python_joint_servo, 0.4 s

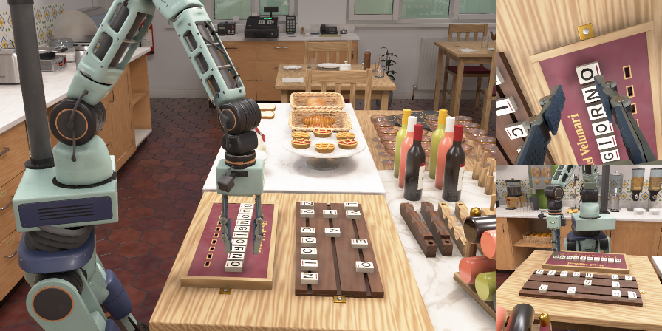R joints 13 28 -28 121 21 36 52, 358 -246 71, 0 -1 -100, -95 31 -1, 47. Torso joints 403. Base. Camera 131 -1329 629, 21 92 -33, 97 -22 -1
arm.servo_j([0.228, 0.484, -0.483, 2.106, 0.371, 0.626, 0.915])
arm.gripper.move(0.047)
torso.move(0.403)
base.move(0.000, 0.000, 0.000)

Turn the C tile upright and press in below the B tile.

arm.servo_j([0.152, 0.581, -0.473, 1.906, 0.374, 0.737, 1.045])
